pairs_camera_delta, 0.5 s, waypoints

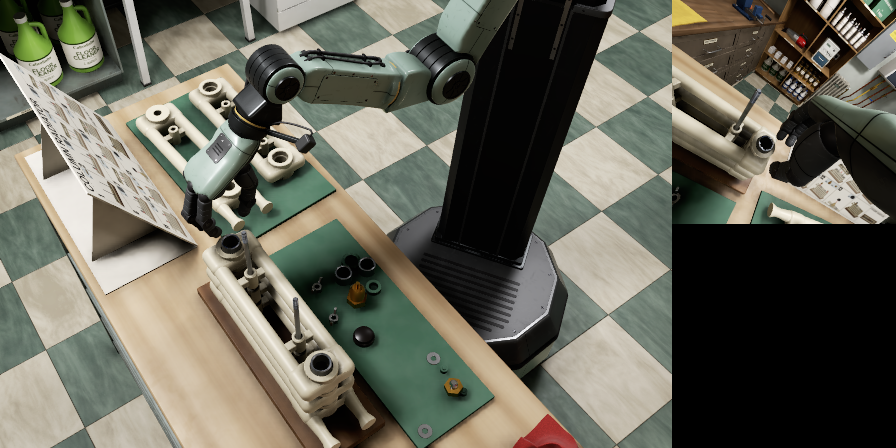R -180 -12 1184, 0 61 79, -82 45 -35, 39, tips 19 26 149, 31 85 150, 8 84 150, -14 49 75. Base. Camera 1126, 0 -61 -79

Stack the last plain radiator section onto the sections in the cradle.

position x=-6 y=-77 z=+81 rotation rx=-0.1 ry=-0.4 rz=-0.4 grip=+39 thumb thumb_x=+0 thumb_y=-20 thumb_z=+0 index index_x=+0 index_y=+20 index_z=+0 middle middle_x=+0 middle_y=+22 middle_z=+0 ring ring_x=+0 ring_y=+0 ring_z=+5 | base forward=+0 left=+0 turn_left=+0.0
